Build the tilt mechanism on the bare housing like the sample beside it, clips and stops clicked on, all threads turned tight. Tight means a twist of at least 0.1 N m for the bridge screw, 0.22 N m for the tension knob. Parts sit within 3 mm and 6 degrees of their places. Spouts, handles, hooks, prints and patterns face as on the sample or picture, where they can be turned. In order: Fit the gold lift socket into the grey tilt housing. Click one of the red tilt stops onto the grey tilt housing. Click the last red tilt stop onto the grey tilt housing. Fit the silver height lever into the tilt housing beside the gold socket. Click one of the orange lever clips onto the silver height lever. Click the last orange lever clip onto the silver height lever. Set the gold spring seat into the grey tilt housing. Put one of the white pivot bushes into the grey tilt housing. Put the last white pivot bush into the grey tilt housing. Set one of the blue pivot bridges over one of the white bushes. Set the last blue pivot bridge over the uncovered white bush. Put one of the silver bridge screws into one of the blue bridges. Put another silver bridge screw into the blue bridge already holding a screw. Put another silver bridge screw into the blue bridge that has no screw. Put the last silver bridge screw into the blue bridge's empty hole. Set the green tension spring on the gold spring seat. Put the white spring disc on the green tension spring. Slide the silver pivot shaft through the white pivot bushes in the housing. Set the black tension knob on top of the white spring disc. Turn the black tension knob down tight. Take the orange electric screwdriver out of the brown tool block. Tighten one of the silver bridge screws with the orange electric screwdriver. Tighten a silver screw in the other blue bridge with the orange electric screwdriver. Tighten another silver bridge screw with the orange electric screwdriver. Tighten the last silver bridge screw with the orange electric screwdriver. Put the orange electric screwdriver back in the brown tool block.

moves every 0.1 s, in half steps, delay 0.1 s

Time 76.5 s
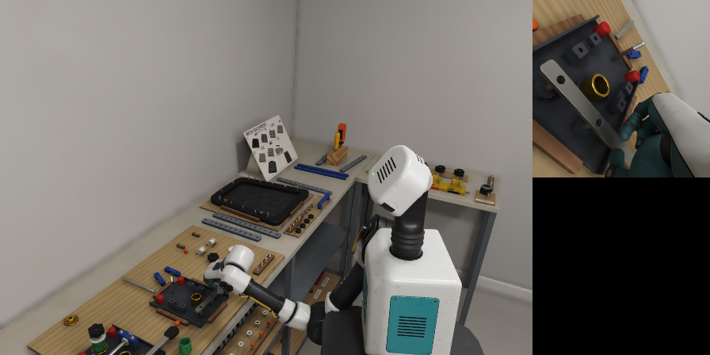C525 R464731524512595530409499542005t519532607i518558608m506545563r490543556l478542551e546721478

hold
Rt499505497i501494497
R502498498
R500500498500500498500
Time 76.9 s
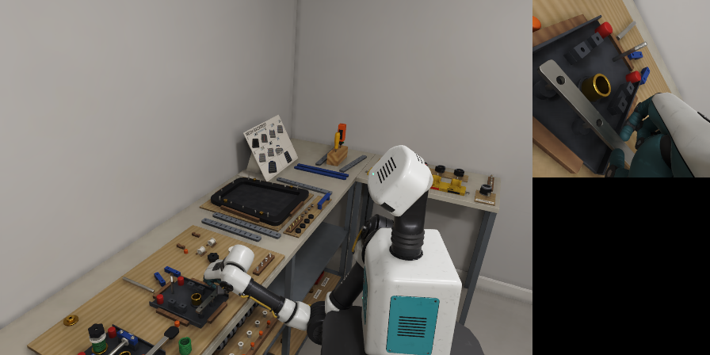C525 R464731524513595530409499541005t519532607i518558608m506545563r490543556l478542551e546721478

R500506498
R500506498
R502508498
R502508498
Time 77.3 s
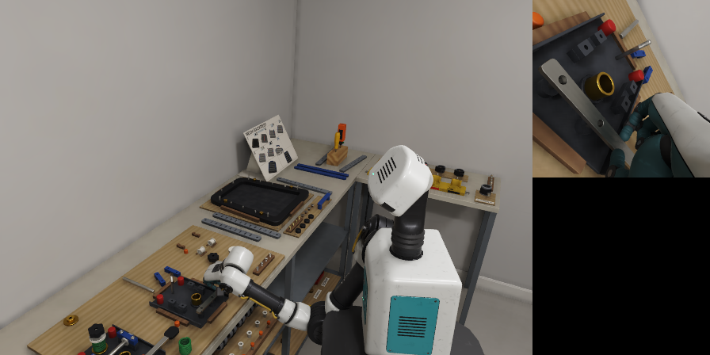C525 R464732524514594530409500541005t519532607i518559608m506545563r490543556l478542551e546722478

R502508498
R500506498
R500504498
hold
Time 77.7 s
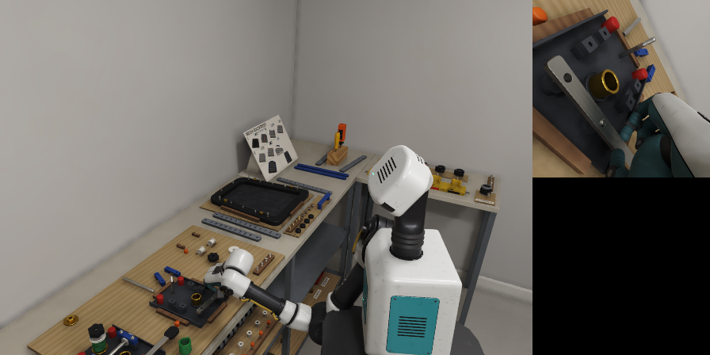C525 R464735524513594530409500541005t519532607i518559608m506545563r490543556l478542551e547722478

R500496498
hold
hold
hold
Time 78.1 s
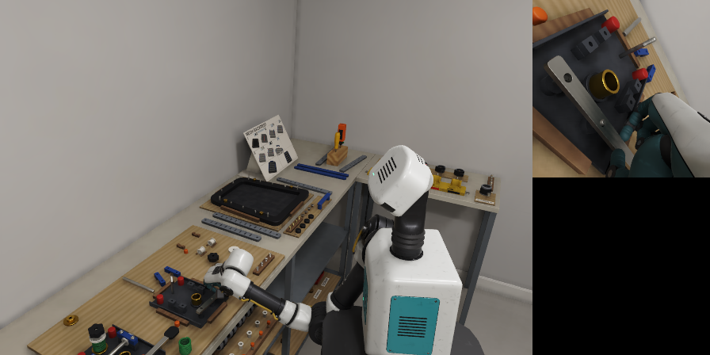C525 R464735524514594530409500541005t519532607i518559608m506545563r490543556l478542551e547722478

hold
hold
R500496498504500499500
R501496496509500496500
R501496496513500494500
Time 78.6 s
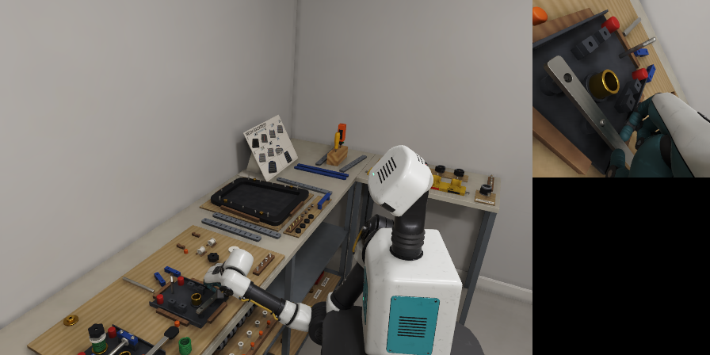C525 R464735524514594531409500541005t519532607i518559608m506545563r490543556l478542551e547722478

R501498496513500494500
R501498496513500494500
R501498496511500494500
hold
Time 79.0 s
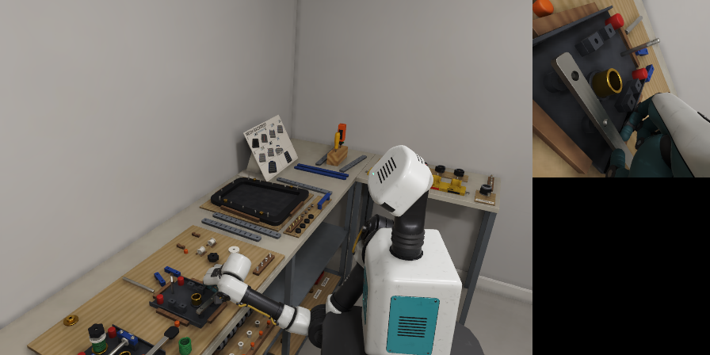C525 R464735524517591537409500541005t519532607i518559608m506545563r490543556l478542551e546722474

hold
hold
Rt500503498i501497498
Rt499500500i500499500
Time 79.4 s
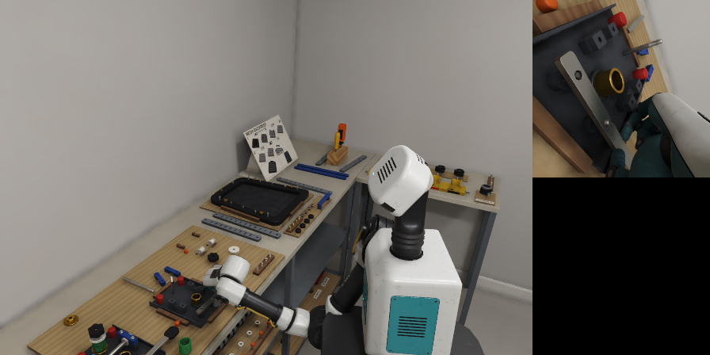C525 R464735524519589541409500541005t519532607i518559608m506545563r490543556l478542551e546721473

Rt500498500i500502500
Rt500495502i499504500
Rt500491500i499510499m500499503r500499502l500499501
Rt499494499m500499507r500500504l501498505
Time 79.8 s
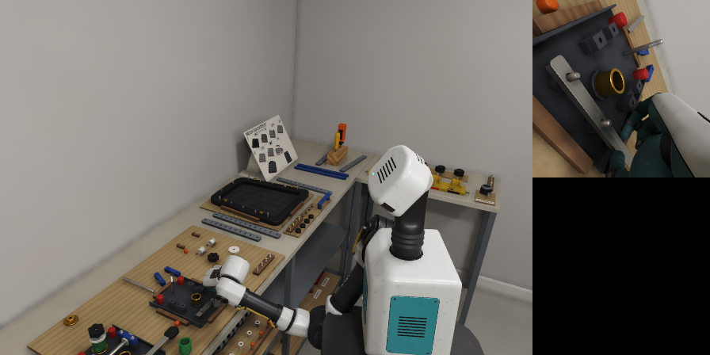C525 R464735524519589541409500541010t518529608i518562608m506545563r490543556l478541551e546721473

Rt499498499i499505500m500498507r500499505l500499504
Ri500501500m500499507r501497505l501498504
R501490496m500500505r500497504l501499504
R501480496r500498503l501499504
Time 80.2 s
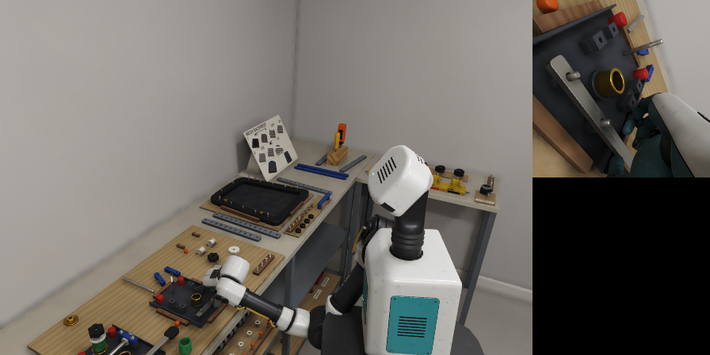C525 R464735524519589541409500541016t517525607i517569608m506543572r490541562l478539556e546721473

R501474496493502503500r500500502l500501503
R500474498482504511500r500500502l500500501
R502476500471506515500l500500501
R502478498466504518500r500500501
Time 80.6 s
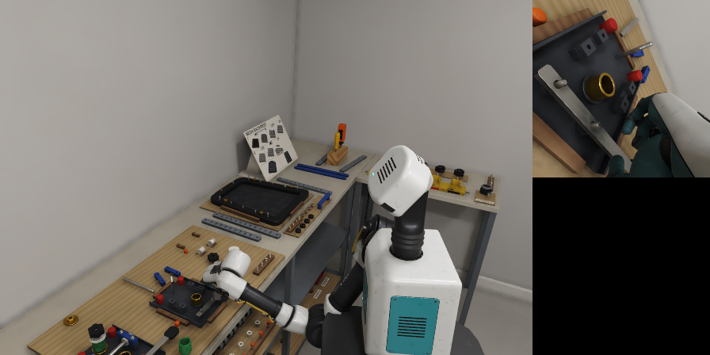C525 R463731524516593534410500543016t517525607i517569608m506544574r490540565l479539559e544721474

R501480496464504518500
R501480496464506519500
R501482496468506516500
R501486496475504514500
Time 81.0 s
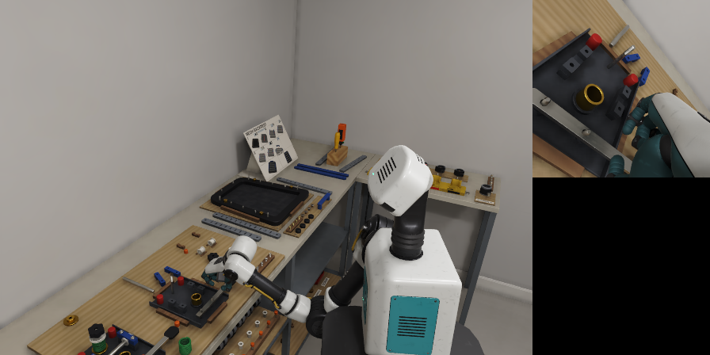C525 R463728523505599511411499546016t517525607i517569608m506544574r490540566l478539560e546721484

R501490496484502509500
R501492496491500504500
hold
hold
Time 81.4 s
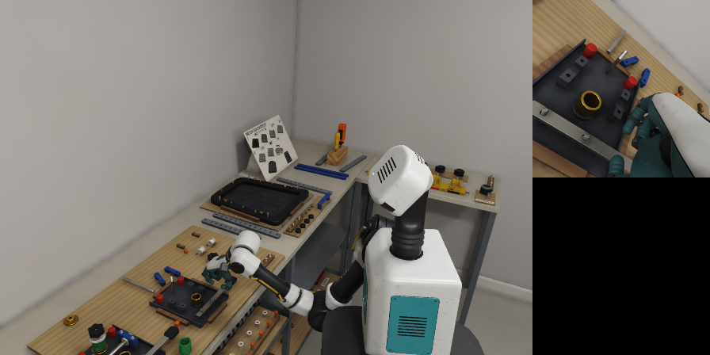C525 R463727522500600501412500547016t517525607i517569608m506544574r490540566l478539560e548721490

hold
R503490507500502500500
R504482519
R505478546500506500500
R507482571502508500500
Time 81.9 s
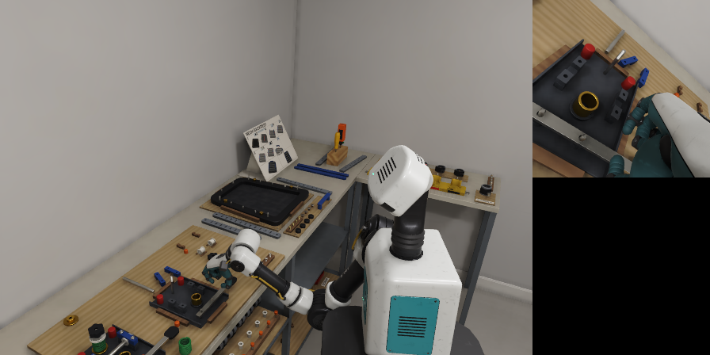C525 R463726523500600500412500548016t517525607i517569608m506544574r490540566l478539560e547721492

R510490596502508500500
R509494610500508500500
R510498616500508500500
R511498614500510500500
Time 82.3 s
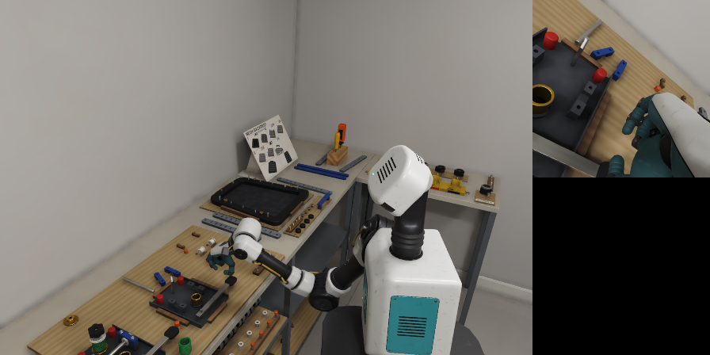C525 R464724540500600501415500552016t517525607i517569608m506544574r490540566l478539560e551716510

R513500614500510500500
R511498612500510502500
R511498614502510502500
R510498616502510502500
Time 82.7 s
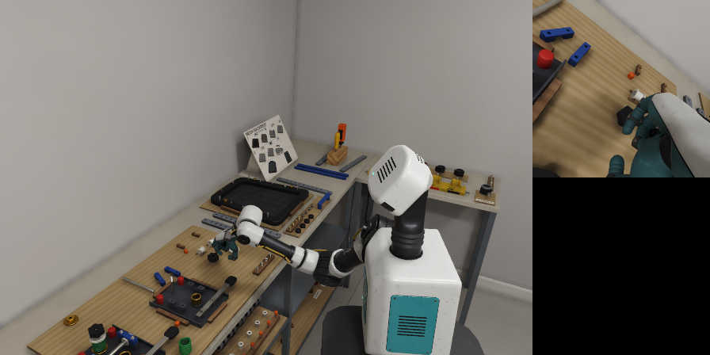C525 R466724560501600500418501557016t517525607i517569608m506544574r490540566l478539560e556708527

R510500616502510500500
R511500614502510500500
R513500614502510500500
R511500612502510500500
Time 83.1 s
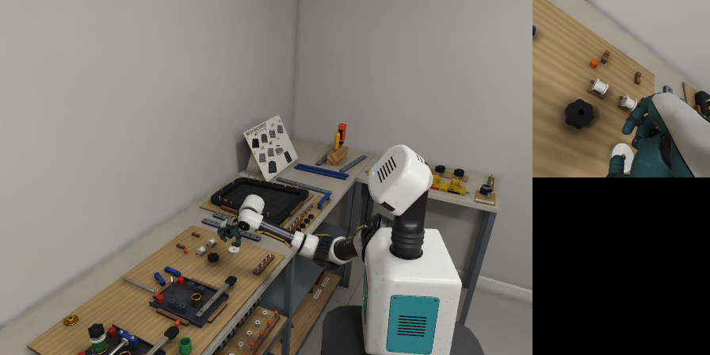C525 R468725586500600500422500563016t517525607i517569608m506544574r490540566l478539560e556699536

R511502604502508500500
R507506591502508500500
R506510564502506500500
R505510538502504500500
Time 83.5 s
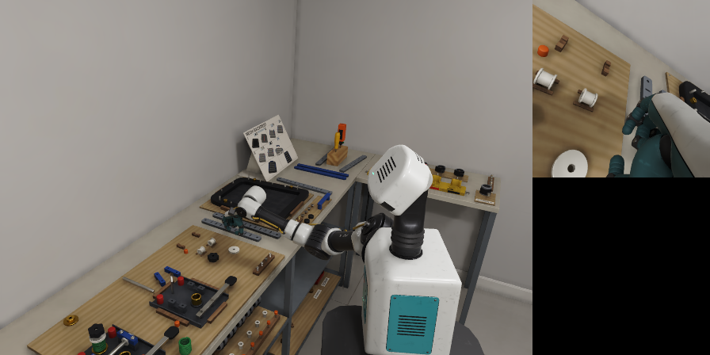C525 R469726607500600500426500567016t517525607i517569608m506544574r490540566l478539560e549691539

R504506513
hold
hold
hold
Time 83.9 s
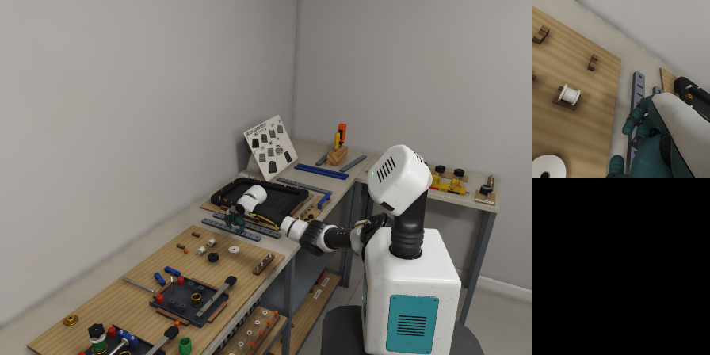C525 R470728612500600500427500569016t517525607i517569608m506544574r490540566l478539560e545688540

hold
hold
R501496494
hold
hold
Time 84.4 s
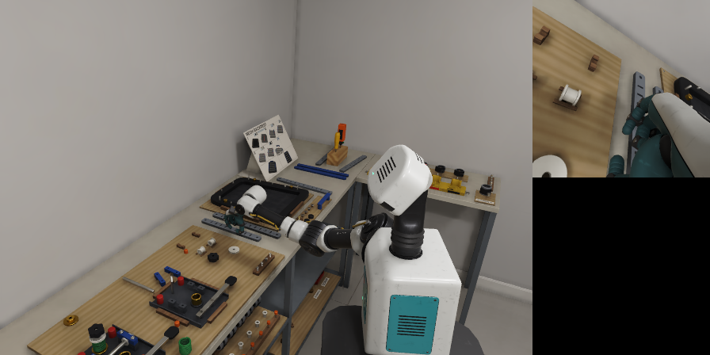C525 R470728612500600501427500569016t517525607i517569608m506544574r490540566l478539560e545688539

hold
B500500501
B501497510
B503491527
B506484545
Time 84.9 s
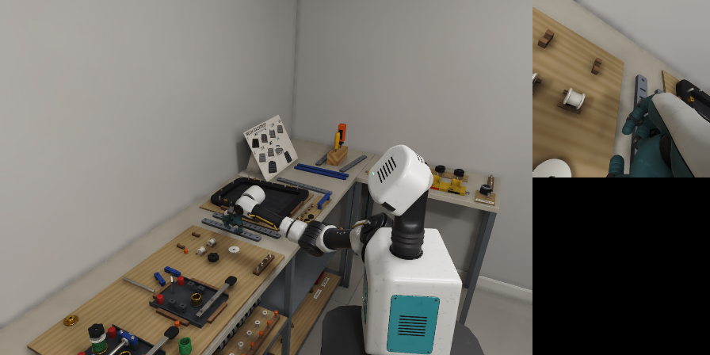C525 R466728610500600501426500567016t517525607i517569608m506544574r490540566l478539560e544689539

B507480557
B508479562
B508480559
R503492494 B506484549
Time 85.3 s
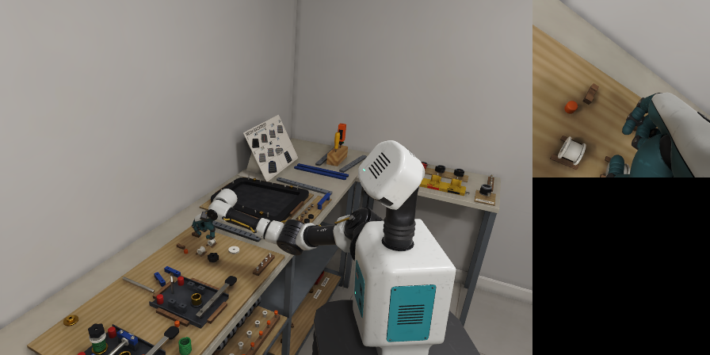C525 R436729598500600500416500554016t517525607i517569608m506544574r490540566l478539560e526688540

B504490532
hold
hold
hold
